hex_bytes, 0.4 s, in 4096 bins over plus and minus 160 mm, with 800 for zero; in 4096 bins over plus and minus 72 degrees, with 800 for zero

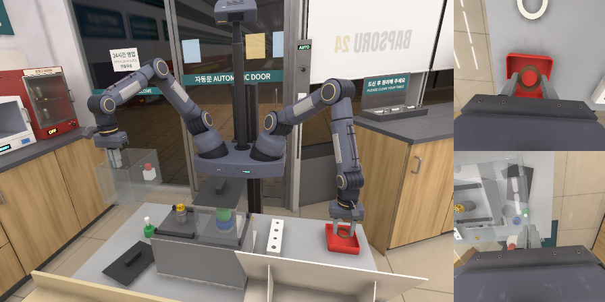R -437 363 854, 1 100 0, -97 1 26, 4. L 398 668 772, 0 100 0, -97 0 25, 47. Base. Camera 1460, -3 37 93, 100 7 0

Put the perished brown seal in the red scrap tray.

7FF7FC7FF800800800FFF7E87C8860800800800959800800800
